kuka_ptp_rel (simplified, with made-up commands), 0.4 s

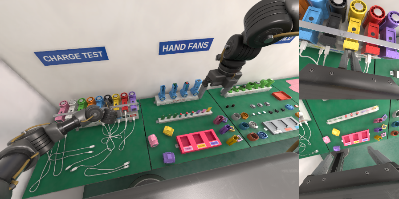R joints -35 134 39 128 -64 23 160, 415 -359 478, 0 0 -100, 0 -100 0, 110. L joints 51 26 -75 91 -43 -63 116, 607 149 167, 61 1 -79, 1 -100 0, 10. Torso joints 925. Base. Camera 128 -14 838, 64 -12 -76, -18 -98 0

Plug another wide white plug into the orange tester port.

R: PTP_REL {A1 -0.25, A2 0.22, A3 0.03, A4 -0.34, A5 0.08, A6 0.06, A7 -0.10}
L: PTP_REL {A1 -0.07, A2 0.13, A3 0.22, A4 0.14, A5 -0.31, A6 0.03, A7 0.11}
L: GRIP(27.3)
SET_base({forward -0.3, left 0.0, turn_left 0.03})
